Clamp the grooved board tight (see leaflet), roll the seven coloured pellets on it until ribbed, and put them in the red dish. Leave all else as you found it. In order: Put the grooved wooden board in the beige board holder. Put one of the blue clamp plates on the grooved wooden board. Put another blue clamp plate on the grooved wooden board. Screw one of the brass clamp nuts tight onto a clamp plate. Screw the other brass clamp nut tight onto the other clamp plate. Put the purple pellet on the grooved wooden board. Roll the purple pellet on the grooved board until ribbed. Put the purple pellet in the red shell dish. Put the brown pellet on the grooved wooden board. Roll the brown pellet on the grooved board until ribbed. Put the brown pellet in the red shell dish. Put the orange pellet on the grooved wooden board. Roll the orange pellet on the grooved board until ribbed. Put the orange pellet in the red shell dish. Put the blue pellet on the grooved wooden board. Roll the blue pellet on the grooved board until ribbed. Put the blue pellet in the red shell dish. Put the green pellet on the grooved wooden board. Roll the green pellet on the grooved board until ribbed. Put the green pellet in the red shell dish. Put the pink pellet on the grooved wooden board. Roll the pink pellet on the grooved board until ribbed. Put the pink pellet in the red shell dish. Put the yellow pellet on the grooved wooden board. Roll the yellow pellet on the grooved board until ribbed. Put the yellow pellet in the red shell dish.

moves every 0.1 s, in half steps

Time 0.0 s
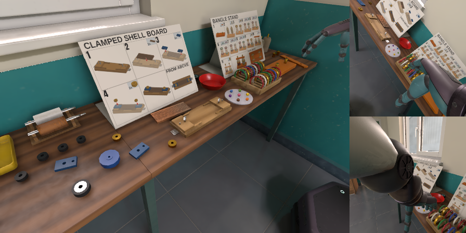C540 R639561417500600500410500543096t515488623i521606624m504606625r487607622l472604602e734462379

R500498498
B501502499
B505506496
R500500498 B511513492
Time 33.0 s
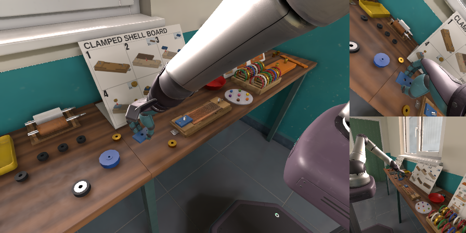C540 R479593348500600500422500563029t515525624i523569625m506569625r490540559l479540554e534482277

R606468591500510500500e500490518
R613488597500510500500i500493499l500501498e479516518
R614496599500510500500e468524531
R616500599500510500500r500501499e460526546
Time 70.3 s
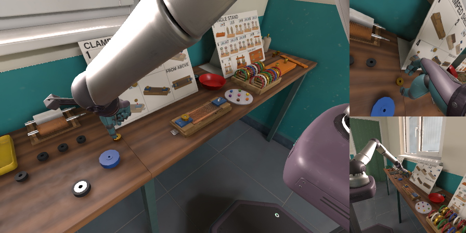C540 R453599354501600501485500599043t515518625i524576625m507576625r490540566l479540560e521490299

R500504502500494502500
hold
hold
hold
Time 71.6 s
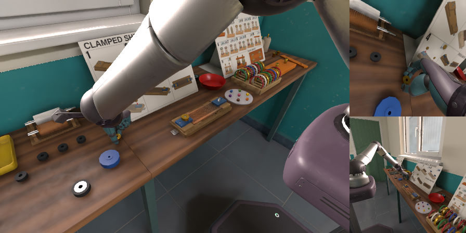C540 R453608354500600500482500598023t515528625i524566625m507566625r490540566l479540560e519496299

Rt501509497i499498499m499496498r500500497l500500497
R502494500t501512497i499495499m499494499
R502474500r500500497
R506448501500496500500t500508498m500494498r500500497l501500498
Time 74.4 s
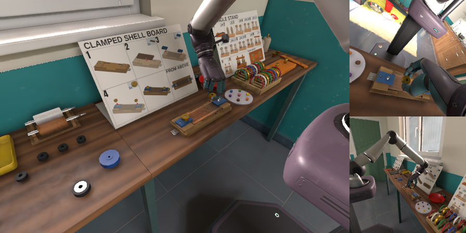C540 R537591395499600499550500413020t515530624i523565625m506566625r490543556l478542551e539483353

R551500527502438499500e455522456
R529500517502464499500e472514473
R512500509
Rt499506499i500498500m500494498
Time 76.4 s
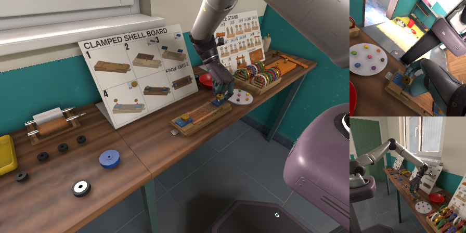C540 R545597401500600500572500431020t515530624i524565625m506565625r490543556l478542551e527494347

hold
hold
hold
R502502499t500511497i499497500m500493498
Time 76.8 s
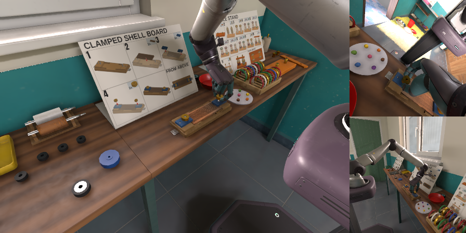C540 R545597401500600500572500431020t515530624i524565625m506565625r490543556l478542551e526495346

R502506499t501518494i499494498m499490496r500499501l500499501e491514496
R502510499t501522492i499492497m499488495e487522495
R502510500500508500500t501521493i499491497e486526497
R502506500502548500500t500518495i499493499m500489496r500501499l500500499
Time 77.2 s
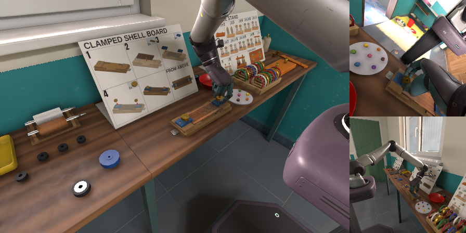C540 R545598401500600500570500429019t515531624i524564625m506565625r490542557l478541552e525498346

R504504499500594500500t500519494m500488496
R504502499500630502500t501520493i498493498m500488495
R504502499500646502500t501522492i498492497m500487495e554488575
R505502497500650502500t502523492
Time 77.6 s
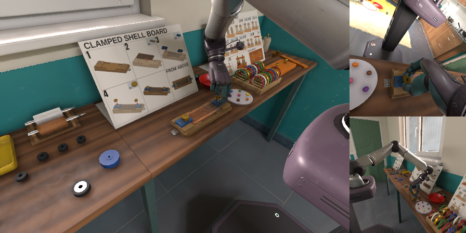C540 R546598401501600501509501400019t514530624i523563625m507565625r490543556l478541551e529499355

R505502497500652502500m499487495
R503502497500652502500
R503500497500654502500i499493498
R501500496500654502500
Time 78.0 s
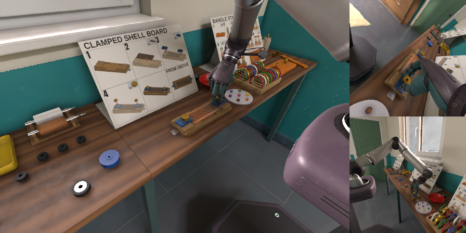C540 R546598401501600500430501428018t514531624i523563625m506565625r490543556l478541551e537493360

R501500496500654502500
R501500496500652502500
R500500498500652502500e499450444
R499500498500652500500
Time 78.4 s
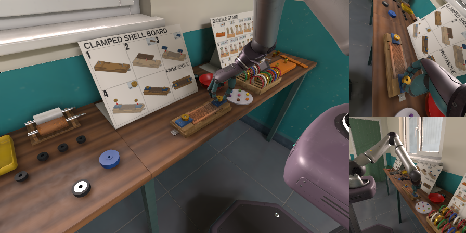C540 R546599401500600500400500506018t514530624i523563625m506565625r490543556l478541551e539484355

R499500498500652500500
R499500498500652500500e473460399
R500502498502652500500
R500502498502652500500
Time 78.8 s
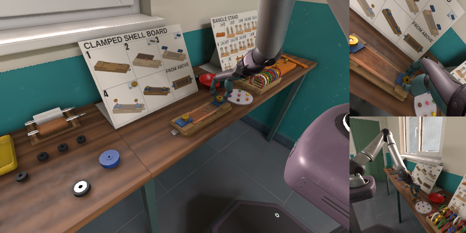C540 R545599401500600500439500580018t515530624i523563625m506564625r490543556l478541551e536477340

R500500498500652500500t502522492i499494498m500489495e465492381
R500500498500652500500
R500500500500652500500i499494499
R500500500500652500500
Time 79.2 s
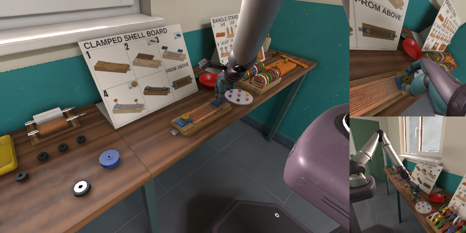C540 R545599401500600500520500598019t514530624i523563625m507564624r490543556l478541551e531476323

R500502500500652500500t503524492
R500502500500652500500
R500502500498652500500t503522492i499495498m499489496
R500500500498652500500
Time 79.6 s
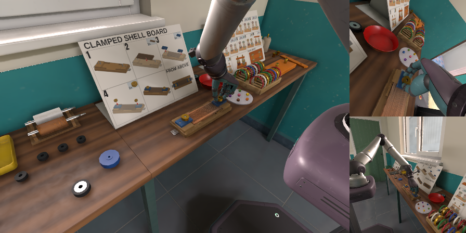C540 R545599401499600501588500548019t514530624i523563625m506564624r490543556l478541551e526483321

R502500500498652500500t503521493e480562584
R502500500498652500500
R502502500498652501500t502522492i499493498m500488495
R504502501498652501500
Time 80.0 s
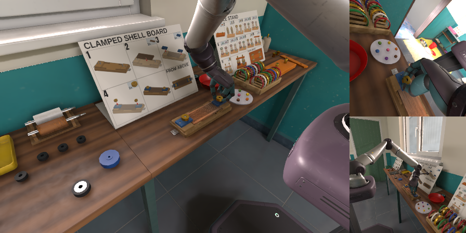C540 R545599401500600501594500465019t515531624i523564625m506565625r490543556l478541551e523493335

R504500501498650501500
R504500501498650501500
R504500499498644501500
R504500499498604501500
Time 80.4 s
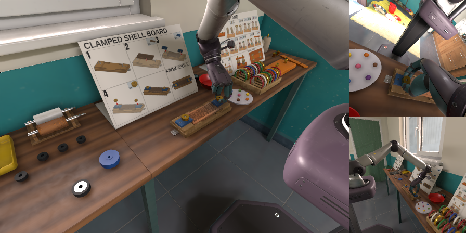C540 R546599401501600501537500407018t515531624i523563625m507565625r490543556l478541551e528498352

R502500499500558502500t502523492m499487495
hold
hold
hold
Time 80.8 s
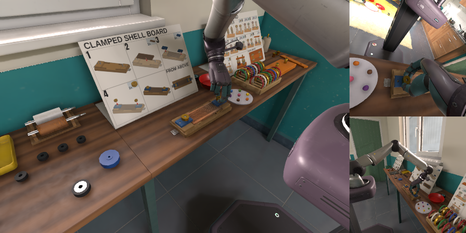C540 R546599401500600501522501402018t515531624i523564625m506565625r490543556l478541551e530498355

Rt502517494i499495498m500490496
Rt501506499i500498500m500497499
R502500500t500499500i500501500m500501500
Rt500497500i500503500m500503500
Rt500496500i500505500m500505500
Rt500491500i500509500m500508500r500498504l501499504
Rt500493500i500506500m500506500l500499503
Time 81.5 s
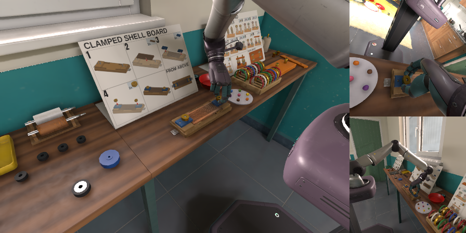C540 R546599401500600500522500402030t515525624i524569625m506570625r490543556l478541551e530498355

Rm500503500r500498507l501498506
R502498499500492500500t500499500r500499504l500499503
R501500496500454500500m500499500r500500504
R499500496500406500500r500500502l500500502
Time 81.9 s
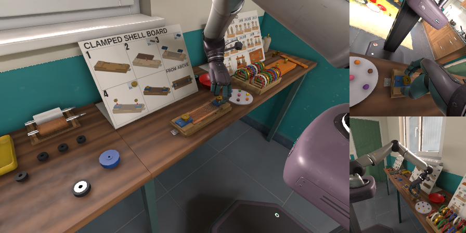C540 R546599401500600500528500404037t515521624i524573625m506573625r490541563l478539556e530498355

R499500496500370500500r500500502
R499498498500354500500r500500502
R500498498500350498500l501500502
R500498498500348498500r500499501
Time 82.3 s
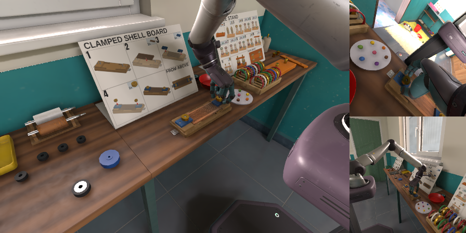C540 R545599401499600500586501449037t515521624i524573625m506573625r490541565l478539558e525495342

R500498498500348498500
R500496498500348498500
R500498498502348499500
R500498498502348499500
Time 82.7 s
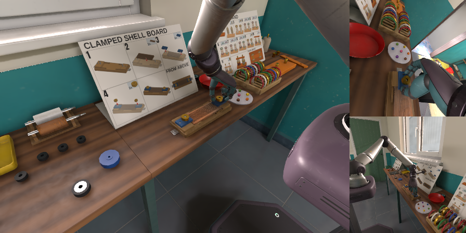C540 R545599401500600500595501532037t515521624i524573625m506573625r490540566l479539559e525486325

R500498498502348499500
R502498499502348500500
R502498499502348500500
R503498497500348500500
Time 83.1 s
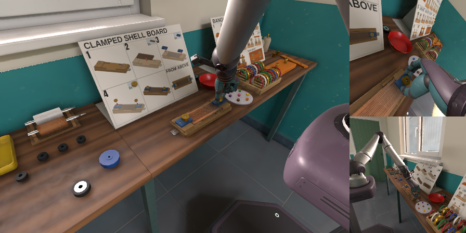C540 R546599401500600500537500593037t515521624i524573625m506573625r490540566l479539560e530478321

R501498496500348500500e530484571
R501500494500348502500
R501500494500348502500
R501500494499348504500e537518620
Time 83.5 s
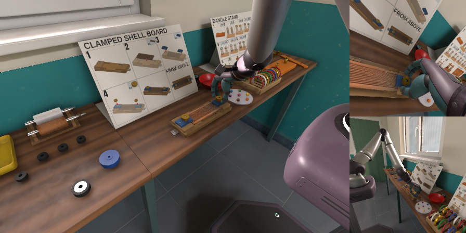C540 R545599401501600500454500589037t515521624i524573625m506573625r490540566l479539560e535476334

R503498497499348504500
R505498497500348502500e527540605
R507498497498348501500
R509498498498348501500
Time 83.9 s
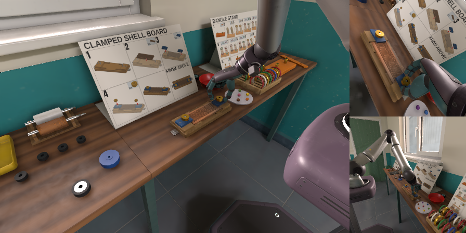C540 R545599401501600502403500523037t515521624i524573625m506573625r490540566l479539560e539481351

R507500497498350501500e503556564
R506500499498350500500
R504500499498350500500
R504498501498348500500
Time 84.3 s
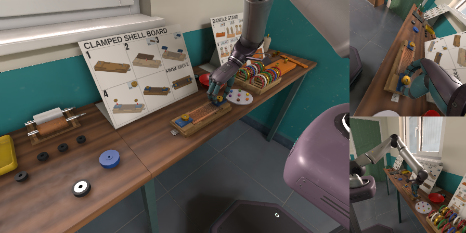C540 R545599401500600501419501441037t515521624i524573625m506573625r490540566l479539560e539490359

R504498501498348500500
R502498500498348500500
R500498500499350498500
R500498500500350498500
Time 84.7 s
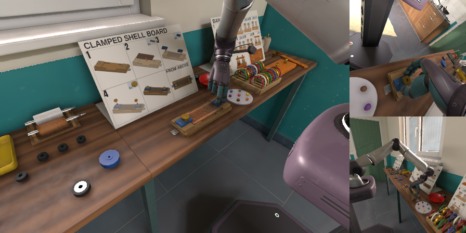C540 R546599401499600501492501400037t515521624i524573625m506573625r490540566l479539560e534496359

R500498500500348498500
R500498500500356498500t500506500i500496500m500495500e440516414
R500498500499396498500t500511500i500490500m500489500
R500498500499442498500t500508500i500492500m500493500e466518453
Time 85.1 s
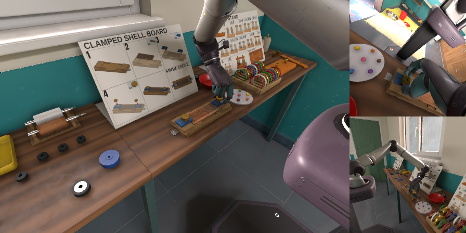C540 R545599401499600501560501420032t515523624i524571625m506570625r490540566l479539560e525498347

Rt501508498i500497499m500497499l500500499
R502500500t502518494i499493498m500494497r500500498l500500498
Rt503528489i498487496m499488495r500500497l500500497
Rt503528489i498486496m499487495
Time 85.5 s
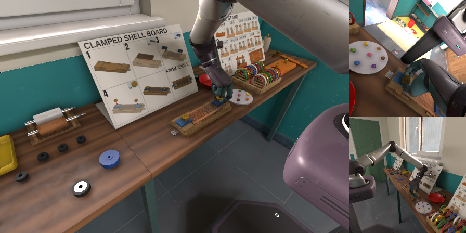C540 R545599401500600500572500431019t515531623i524566625m506564624r490540564l479539558e524499345

Rt503528489i498485495m499487495r500500497l501501497
Rt503529488i498485495r500500497
Rl501501498
Rt503528489r500500497l500500498
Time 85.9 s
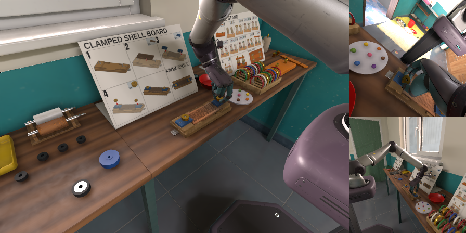C540 R545599401500600500572500431018t515531623i524565625m505563624r491540560l479540554e524499345

Rt503527490i497487496m501489496l500500498
Rt503525490m501490496r500501497l500500498
R504498499502526500500t502524491i498488496m500491496l500501498
R504500499502572500500t502523492
